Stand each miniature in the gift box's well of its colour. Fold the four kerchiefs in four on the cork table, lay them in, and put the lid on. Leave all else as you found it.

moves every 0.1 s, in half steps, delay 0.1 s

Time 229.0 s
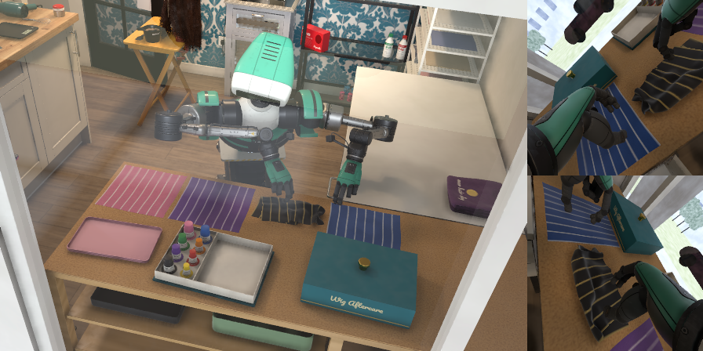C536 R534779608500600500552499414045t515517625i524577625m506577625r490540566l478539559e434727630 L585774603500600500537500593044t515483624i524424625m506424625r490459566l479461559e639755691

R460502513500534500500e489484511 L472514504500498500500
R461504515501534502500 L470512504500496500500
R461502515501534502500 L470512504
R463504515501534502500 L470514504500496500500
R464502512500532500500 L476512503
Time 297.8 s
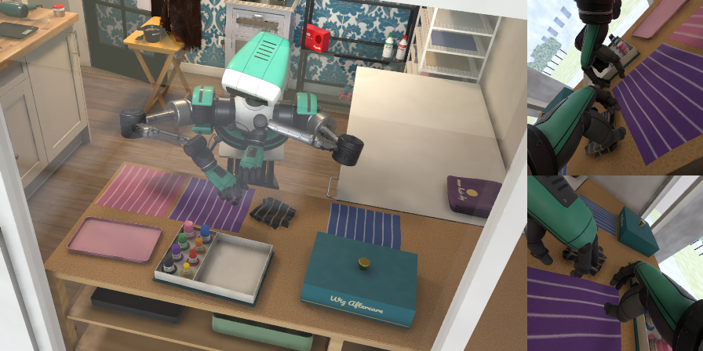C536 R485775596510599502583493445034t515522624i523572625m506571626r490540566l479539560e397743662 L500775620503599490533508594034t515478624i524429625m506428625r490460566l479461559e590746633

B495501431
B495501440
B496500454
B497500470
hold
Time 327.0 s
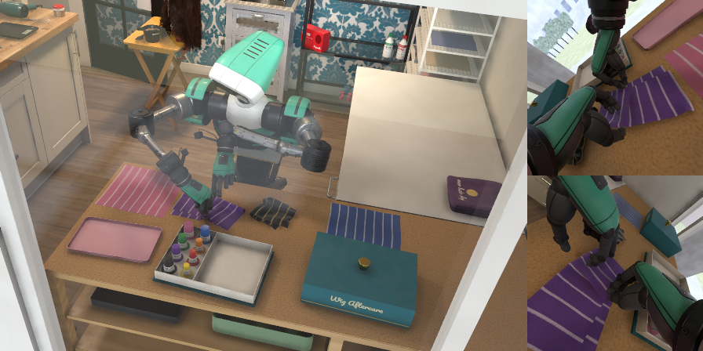C536 R466787593501600505597500477000t515543625i524551625m506551625r490541563l479539557e404748667 L478782617500600493508507599036t515478624i524428626m506427625r490459566l479461560e562743619

R501492502499522502500t501482500i502516501m500514501r500500502l500500502 L531494498498516501500
R501490502501530502500t500479500i500517500m500518500 L543492498499524502500
R501488502501536502500t499486500i499514500m500513500r500500502l500500502 L549490497499528502500
R499490502501538502500i499507499 L551490496498528501500
R499490502499540502500t500498500e483474519 L551490496498528501500
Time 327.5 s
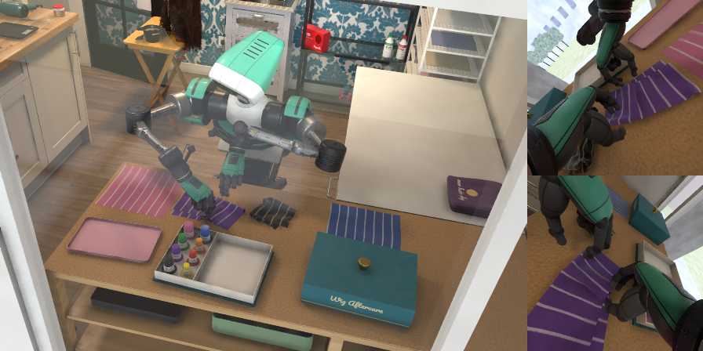C536 R466785593501600505589501455032t515523624i524570626m506570626r490541565l478539559e401746670 L487781616498600492525508596036t515478624i524428626m506427625r490459566l479461560e575744622

R498490501499540502500e486472518 L551490498498528501500
R501492502501538502500e490472515 L553490496499530502500
R501496502501538502500 L551490496499530502500
R501498502501538502500 L551492496498526501500
R502496501501538502500 L549492499500518500500
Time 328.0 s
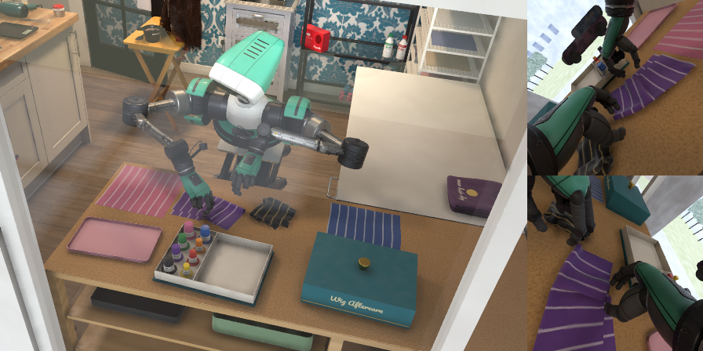C536 R466784593500600505569503428034t515522624i524572625m506572626r490541566l478539560e397740674 L500779615495599491548510587036t515478624i524428626m506427625r490459566l479461560e597747632

R501498504501538504500 L548494501500512500500
R501500504501538504500 L544496502500508500500
R502500501501540502500 L535496501502506499500
R502502501501540502500e510474499 L524496497502504499500
R502500501501538502500 L514496498502504499500
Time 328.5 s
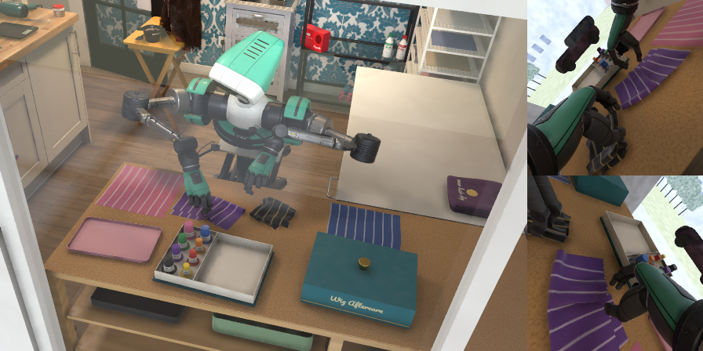C536 R466784594500600505541505409034t515522624i524572625m506572626r490541566l478539560e398735676 L510777615494599492556510582036t515478624i524428626m506427625r490459566l479461560e611749644

R501502502502538501500
R501504504502538501500 L502500501
R502504501501540502500e518478491
R502502501501538504500
R502504501501538504500
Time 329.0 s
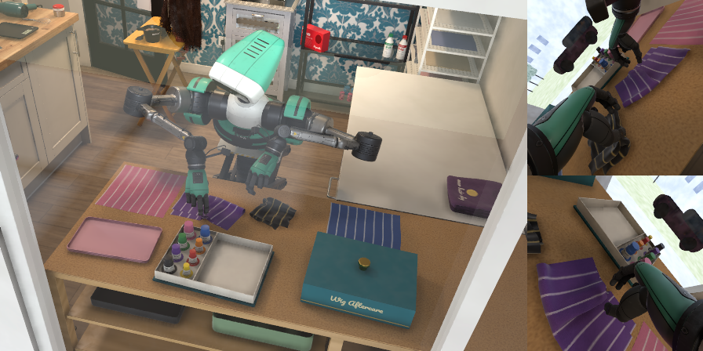C536 R467785594501600506509506401034t515522624i524572625m506572626r490541566l478539560e401730675 L511777614494600492557510581036t515478624i524428626m506427625r490459566l479461560e613749646

R502506501501538502500
R503512503500540500500
R503516503502538499500e522488488 L500500500
R503516503501532502500
R502512501501526502500
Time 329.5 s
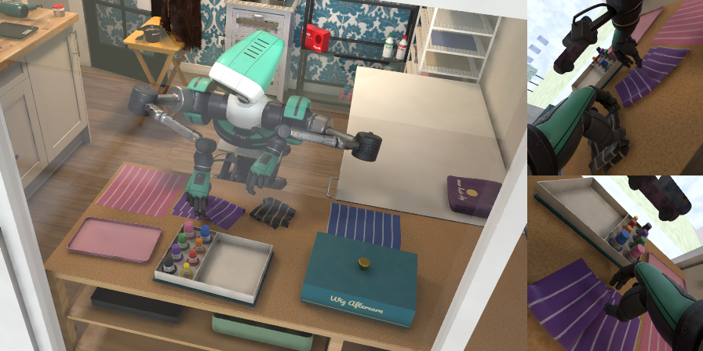C536 R467788594502600507476507403034t515522624i524572625m506572626r490541566l478539560e406727672 L511777614494600492557510581036t515478624i524428626m506427625r490459566l479461560e613749646

R501508502500520500500
R501506502500514500500
hold
R500500500
hold
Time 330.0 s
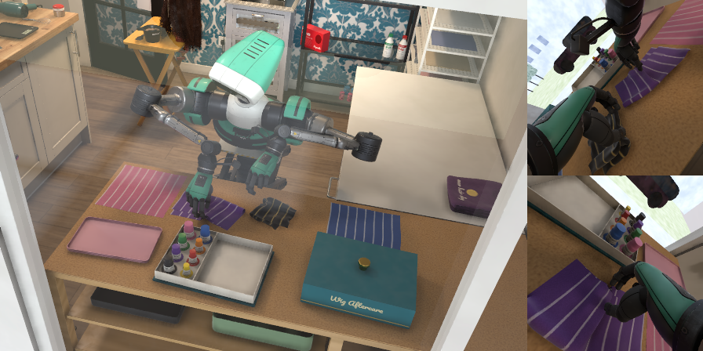C536 R467789595502600506464507407034t515522624i524572625m506572626r490541566l478539560e409726669 L512777614494600492557510581036t515478624i524428626m506427625r490459566l479461560e613749646

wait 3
R501504502499500496500
R502506501498500494500
R502508501
R502506499
R500506500
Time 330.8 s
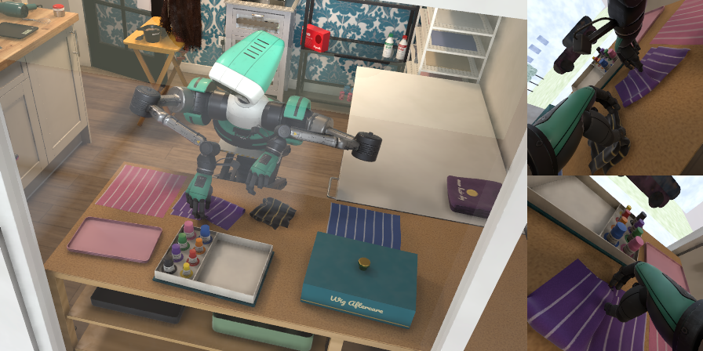C536 R468790595505600506464507407034t515522624i524572625m506572626r490541566l478539560e408727670 L512777614494600492557510581036t515478624i524428626m506427625r490459566l479461560e613749646

hold
hold
hold
R501502502
R501506502
hold
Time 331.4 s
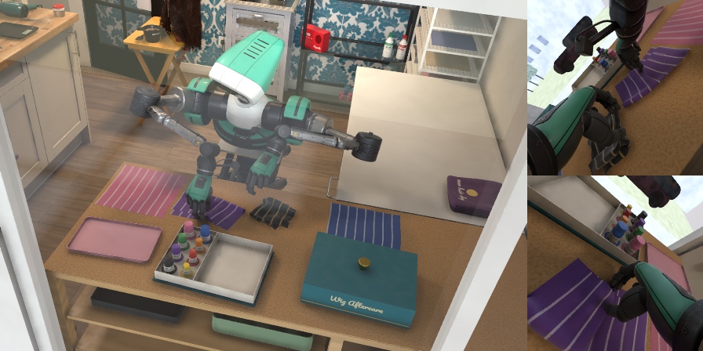C536 R468791595505600505464507407034t515522624i524572625m506572626r490541566l478539560e408727670 L512777614494600492557510581036t515478624i524428626m506427625r490459566l479461560e613749646

hold
hold
R501500502t500506500i500496500m500495500
R501500504502500499500
R502500506i500496500m500494500
R502500508504500499500t500504500i500496500m500495500
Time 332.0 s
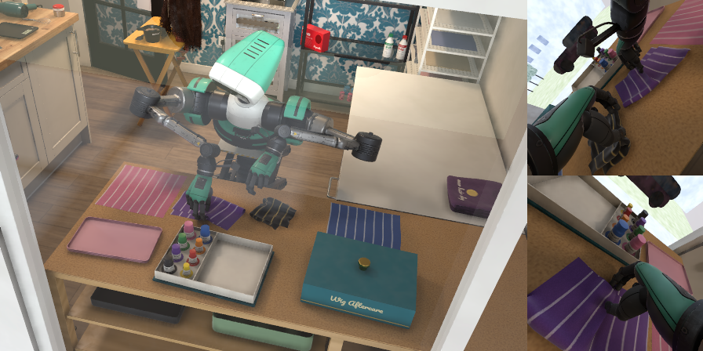C536 R468792595505600506464507407027t515526624i524569625m506568626r490541566l478539560e408728669 L512777614494600492557510581036t515478624i524428626m506427625r490459566l479461560e613749646

Rt500503500i500496500
R502500506503500497500t500499500i500501500m500499499
R504500505503500497500t500505499i499498500m500496499r500500499l501500499
R504500505504500499500t501510497i499496499m500494498r500500497l501500497
Rt501513497i499494499m500493498
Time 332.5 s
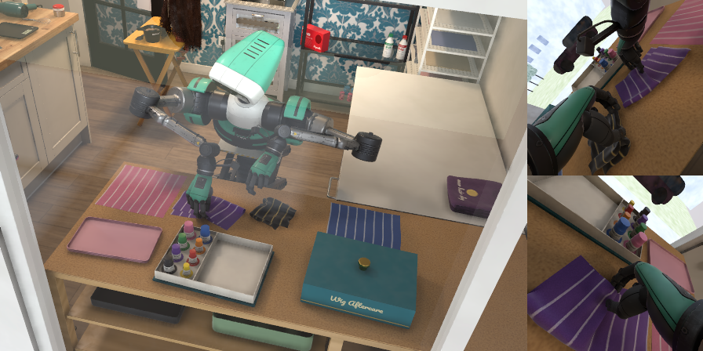C536 R468792597506599508464510407020t515530624i524566625m506564625r490541566l478539560e408728670 L512777614494600492557510581036t515478624i524428626m506427625r490459566l479461560e613749646

R501498502502500499500i499495498r500500497l501500497
Rt500504499i500497499r500500497l501500498
Rt500499500i500499500m500499500l501500498
Rt499496501i501501501m500501501r500500497l500500498
Rt499495502i500502501l500500498
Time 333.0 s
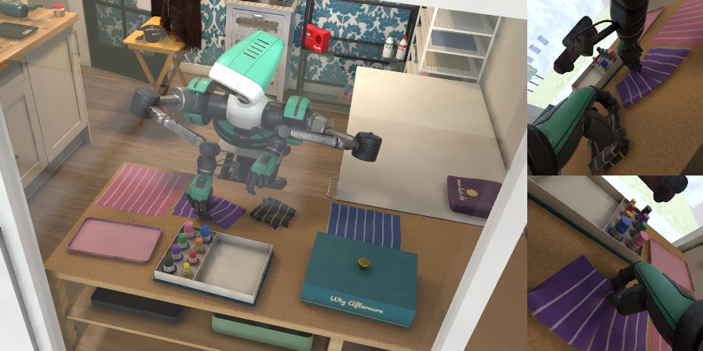C536 R469792597507599510464512407002t516542621i523559624m506557623r490540561l479539555e408728669 L512777614494600492557510581036t515478624i524428626m506427625r490459566l479461560e613749646

Rt499491503i501503502m500506502r500500504l500500503
Ri500503501
Rr500500504
Rr500500502l500500502
Rt500499500r500500502l500500502
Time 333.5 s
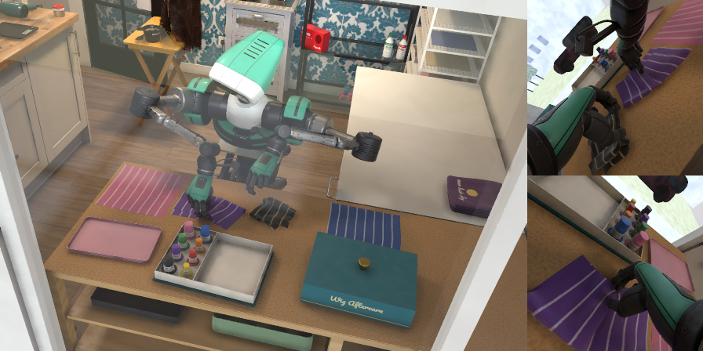C536 R469792597507599510464512407016t515532625i523563625m506563625r490540564l479539558e408728669 L512777614494600492557510581036t515478624i524428626m506427625r490459566l479461560e613749646

R500500500t500506500i500495500m500495500
R499500498498500501500
R499500498500500500500i500495500m500495500
R500500500504500499500t500505500i500495500m500495500
R501500504506500498500t500505500i500495500m500495500
R501500504507500496500t500505500i500494500m500494500
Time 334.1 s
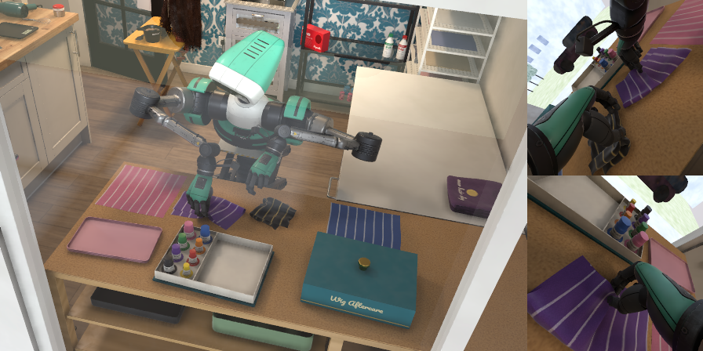C536 R468792597507599511464512407004t515538625i524558626m506557626r490540566l479539559e408728669 L512777614494600492557510581036t515478624i524428626m506427625r490459566l479461560e613749646

R501500504t500506500i500493500m500494500
R501500502504500499500t500507499i500493499m500494499
Rt500508499i500493498
Rt500509497i498494498m500494497
Rt501516495i497491497m499489496r500500497l500500497
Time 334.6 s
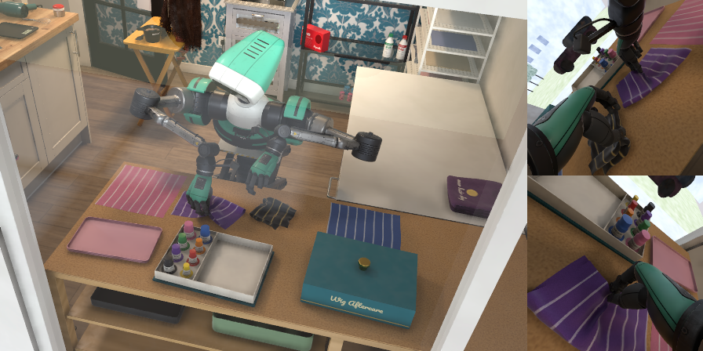C536 R469792597508599514464516408000t515540626i525552626m506553627r490540566l479539559e408729669 L512777614494600492557510581036t515478624i524428626m506427625r490459566l479461560e613749646

Rt502521492i496489496m499487494
Rr500500497l501500497
Rt502522493m498488494r500500497l501501498
Rr500500497l501501498
Rr500500497l500500498
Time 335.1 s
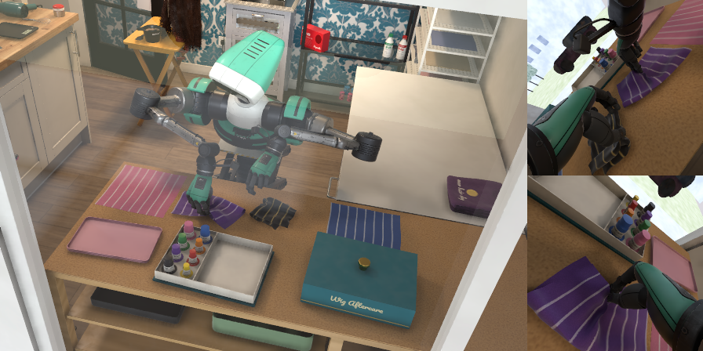C536 R469792597508599514464516408000t515540626i524550626m508551627r490540562l479540556e408729669 L512777614494600492557510581036t515478624i524428626m506427625r490459566l479461560e613749646

Rt502524492i496489496m498487494r500500497l500500498
R498498501500496500500t503527490i496488495m498486493l500500498
R499494498502494499500t503528489m497486492r500501498l500501498
R499488498502490499500i496487495l500501498
R501484496502486499500r499501499e497492505
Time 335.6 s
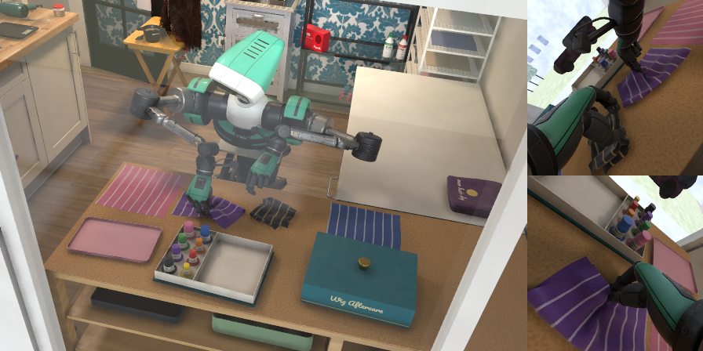C536 R469792597508599515466517407000t515541626i525549626m508551628r490540558l479540553e408729669 L512777614494600492557510581036t515478624i524428626m506427625r490459566l479461560e613749646

R501480496501482498500r499501499l500501499
R501480496503482497500
R501482496503486497500r500501499
R501486496502488499500r500501499
R501488498502490499500r500502499
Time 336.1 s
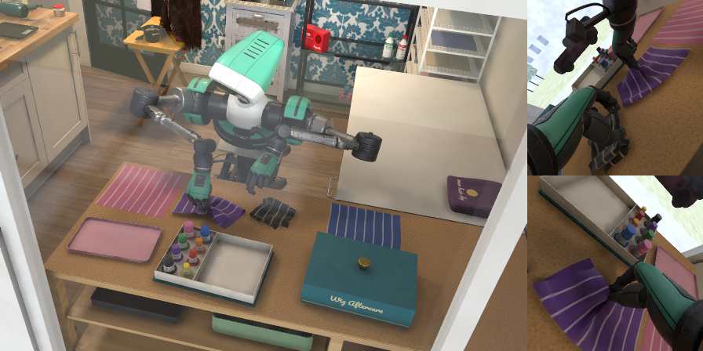C536 R469787596508598519479520404000t515540626i525548625m509551627r490542557l478542551e407728670 L512777614494600492557510581036t515478624i524428626m506427625r490459566l479461560e613749646

R501492498502492499500
hold
R500498500
hold
hold
hold
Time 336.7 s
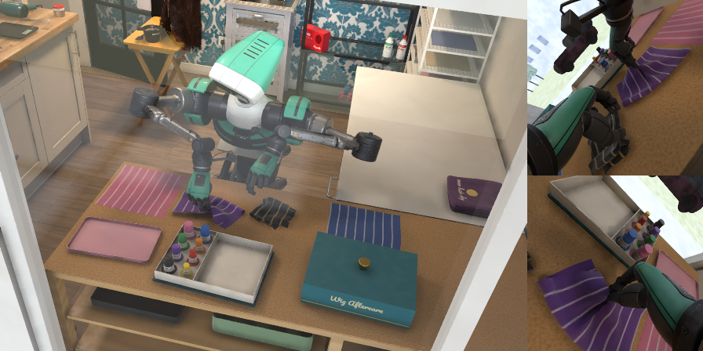C536 R469786596507598520484521403000t515540626i525548625m509551627r490543556l478542551e407728670 L512777614494600492557510581036t515478624i524428626m506427625r490459566l479461560e613749646

R500500500500492500500
R500500500498482499500 L498500501
R500498500497472497500 L492500502500498500500
R500498500497466497500 L484502502498496501500
R500498500499462496500 L474502503498492501500
R499500498498460494500e485514506 L465502501500490500500e462490461
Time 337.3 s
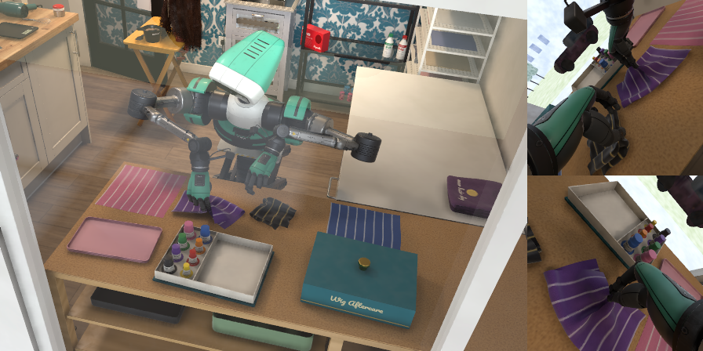C536 R469786596505598520501520402000t515540626i525548625m509551627r490543556l478542551e405731671 L510777614494599492556510582036t515478624i524428626m506427625r490459566l479461560e611749644

R499500498496460495500 L460502499500490500500
R500500500497462497500 L460502499500492500500
R500498500497462497500 L461504501500492500500
R500498500499462496500 L461502502500490500500
R500498500496460495500 L459502503500488500500
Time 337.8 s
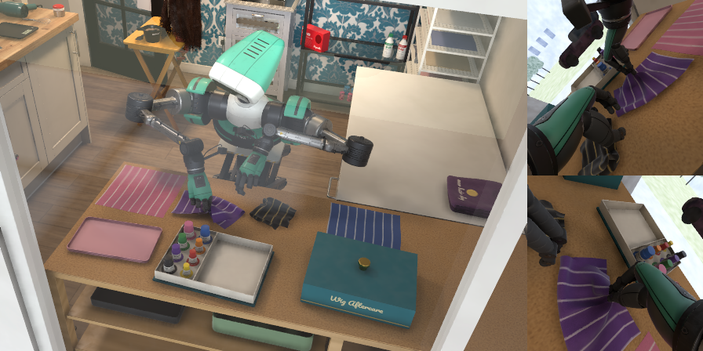C536 R469786595501598519535518408000t515541626i525548625m509551627r490543556l478542551e402735672 L501778614495599491550510586036t515478624i524428626m506427625r490459566l479461560e601747634

R500500500496460495500 L460502505500486500500
R499500498497462497500 L462504504499484498500
R502498499499462496500 L462504504499484498500e442484470
R502500499499462496500 L462504504500486500500e439488475
R500500500497462497500 L460502505500486500500e442490477
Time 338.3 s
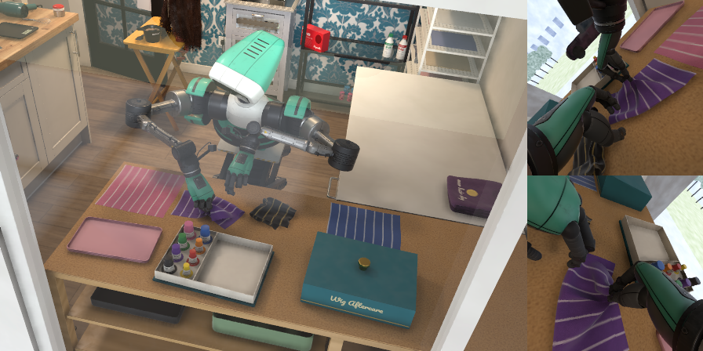C536 R469786595499599517564514424000t515541626i525548625m509551627r490543556l478542551e401741671 L491779615496600491539510592036t515478624i524428626m506427625r490459566l479461560e587745626

R500500500497464497500 L460506507502486499500
R500498500499468496500 L462506506502484499500
R500498500499476498500e507504494 L464512506500488500500
R500500500499484498500 L466516505500492500500
L474520505
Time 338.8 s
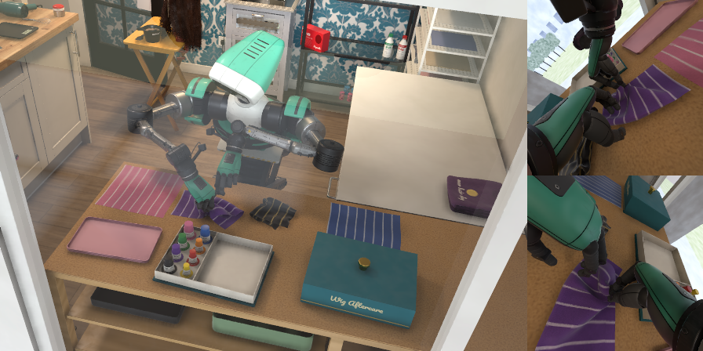C536 R469786595497599515583511446000t514541626i525547625m509551627r490543556l478542551e403744669 L481781617497600492527509596036t515478624i524428626m506427625r490459566l479461560e572744621

L482522503
R501498502 L488520501
L492514502
L496506501
R500500500498498501500
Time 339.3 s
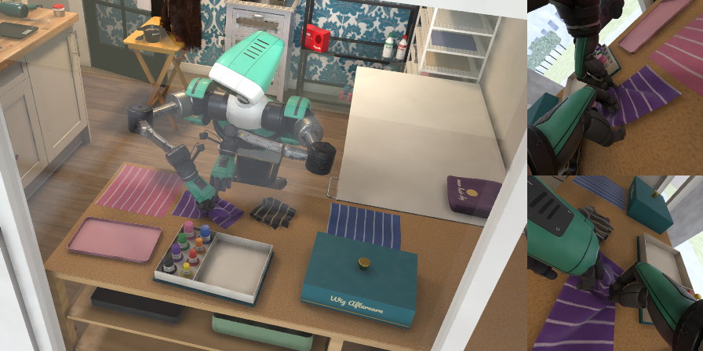C536 R469786595497599515585510448000t514541626i525547625m509551627r490543556l478542551e403744668 L477786617498600492526508596036t515478624i524428626m506427625r490459566l479461560e567746619

hold
R500498500500500500500
R500498500
hold
hold
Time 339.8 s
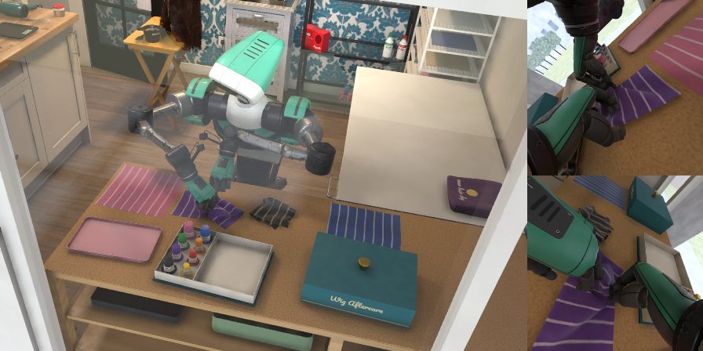C536 R469786595497599514585510448000t514541626i525547625m509551627r490543556l478542551e403744668 L476786617497600492526509596036t515478624i524428626m506427625r490459566l479461560e566746619

hold
L500500500
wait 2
R500500500 L499504498
R500500500502502499500 L499508496502500499500
R499500498 L496512495504502499500
R499500496504504501500 L496514493504504499500
R499502496 L494516493504504499500
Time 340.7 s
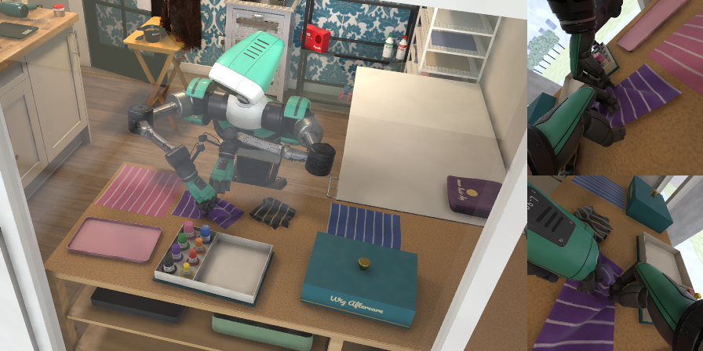C536 R469786595497599515585511448000t514541626i525547625m509551627r490543556l478542551e403744668 L476788616498600494527507596036t515478624i524428626m506427625r490459566l479461560e567747619

R499502496504504501500 L496516493504504499500e502502501
L496512495
R500498500502502499500 L497508497
hold
R502500499
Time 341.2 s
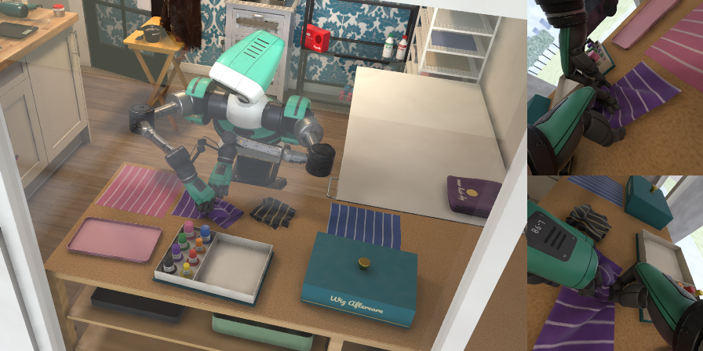C536 R469786594497598518583512446000t514541626i525547625m509551627r490543556l478542551e405744667 L475791615499600496529505596036t515478624i524428626m506427625r490459566l479461560e567748619

hold
hold
hold
hold
L500504500
L500506500
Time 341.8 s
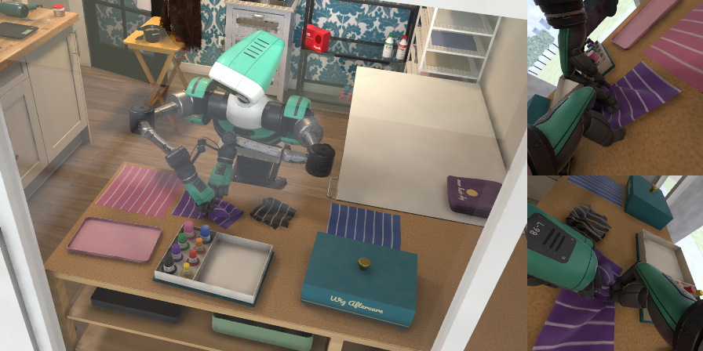C536 R469786594498598518583512446000t514541626i525547625m509551627r490543556l478542551e405744667 L475791615499600496529505596036t515478624i524428626m506427625r490459566l479461560e567748619

L502506501
hold
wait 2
Lt500495500i500506500m500505500
hold
Lt500495500i500506500m500505500
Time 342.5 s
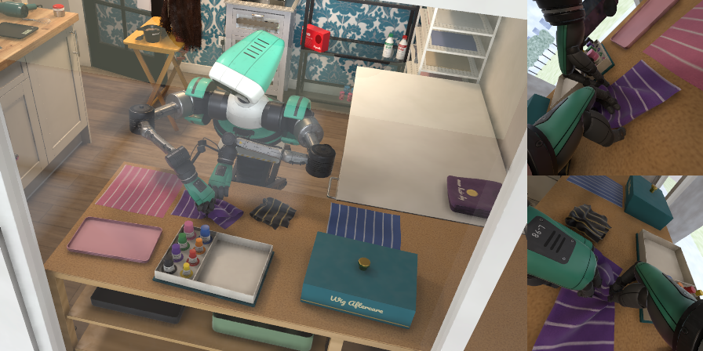C536 R469786594498598518583512446000t514541626i525547625m509551627r490543556l478542551e405744667 L475792615499600496529505596034t515478624i524429626m506428625r490459566l479461560e567749619

Lt500496500i500506500m500505500
Lt500496500i500506500m500505500
Lt500496500i500507500m500505500
Lt500496500i500507500m500505500
Lt500496500i500507500m500505500
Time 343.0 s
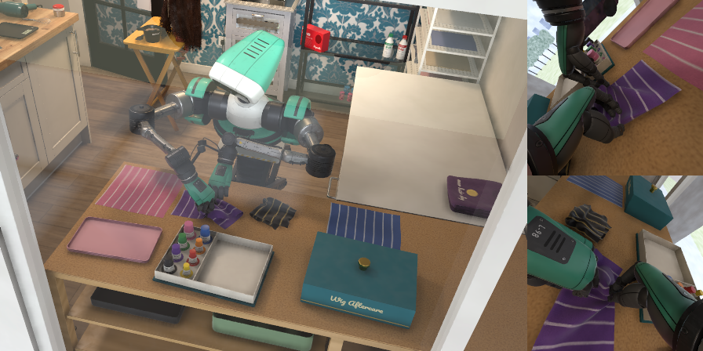C536 R469786594498598518583512446000t514541626i525547625m509551627r490543556l478542551e405744667 L475792615499600495529505596018t515470624i524439626m506436625r490459566l479461560e567749619

Lt500496500i500507499m500505500
Lt500495500i500508499m500505500
Lt500495500i500507499m500506500
Lt500495500i499505499m500506500
Lt500494500i499504499m500506500
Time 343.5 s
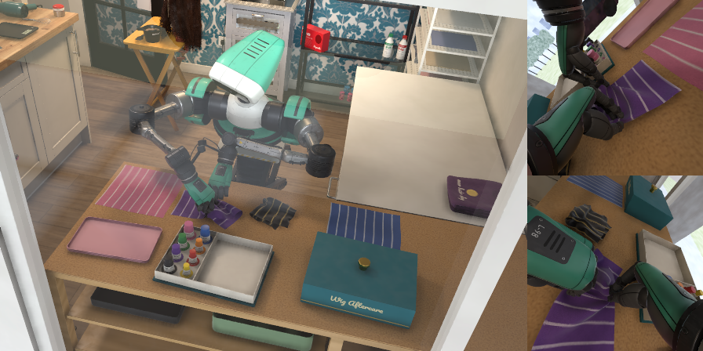C536 R469786594498598518583512446000t514541626i525547625m509551627r490543556l478542551e405744667 L475792615498600496529505596004t515465625i524449626m506443626r490459566l479461560e567749619

Lt500493499m500507499
Lt500491499m500508498
Lt500492498m500505498
L501502502t501487496i498505498m500507496r500500498l500500498
Lt502482494i498507497m499509495r500500497
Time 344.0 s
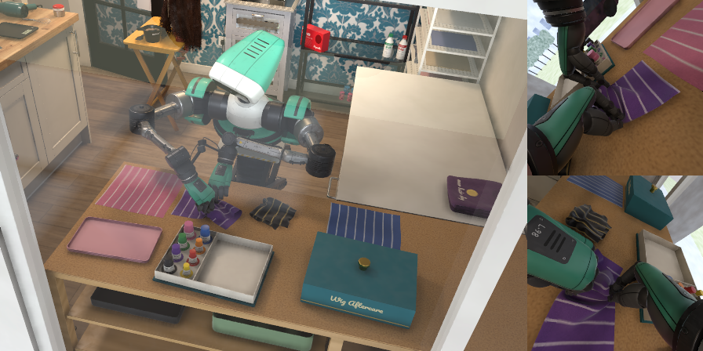C536 R469786594498598518583512446000t515541626i525547625m509551627r490543556l478542551e405744667 L475792615498600495529505596000t514462626i524452625m507448627r490459566l479461560e567749619

Ll501500497
Lr500500497
L501500502r500500497l501499498
L501500504l500500498
Lr500500497l500500498
